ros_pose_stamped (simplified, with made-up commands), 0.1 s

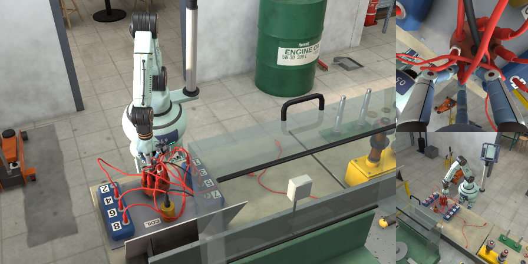R 329 -145 132, 1 2 -100, 21 -98 -2, 11, tips 0 -16 147, 12 7 147, -9 5 145. Base. Camera 1617 -423 1280, -74 29 -60, 38 92 -3
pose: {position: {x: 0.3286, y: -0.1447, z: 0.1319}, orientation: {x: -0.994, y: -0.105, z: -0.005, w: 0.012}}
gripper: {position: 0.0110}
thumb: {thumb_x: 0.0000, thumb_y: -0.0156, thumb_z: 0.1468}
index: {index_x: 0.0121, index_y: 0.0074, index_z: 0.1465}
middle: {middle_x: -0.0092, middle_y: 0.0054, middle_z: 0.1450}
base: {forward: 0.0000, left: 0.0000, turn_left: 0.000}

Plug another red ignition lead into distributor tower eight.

pose: {position: {x: 0.3283, y: -0.1451, z: 0.1234}, orientation: {x: -0.994, y: -0.104, z: -0.003, w: 0.014}}
gripper: {position: 0.0000}
thumb: {thumb_x: 0.0000, thumb_y: -0.0085, thumb_z: 0.1437}
index: {index_x: 0.0040, index_y: 0.0026, index_z: 0.1425}
middle: {middle_x: -0.0049, middle_y: 0.0027, middle_z: 0.1426}
